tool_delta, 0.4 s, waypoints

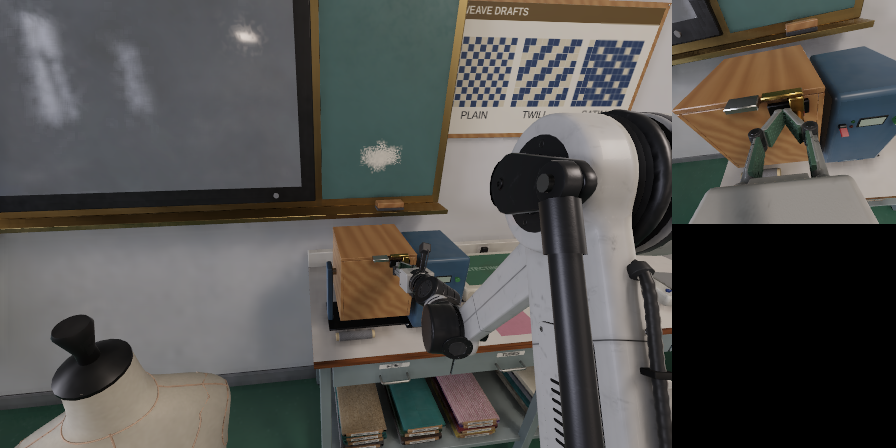R 203 484 779, -12 26 96, 99 0 12, 0. Base. Camera 799, 0 40 92, 100 0 0

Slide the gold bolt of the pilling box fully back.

R499488500500500500500 B500499499
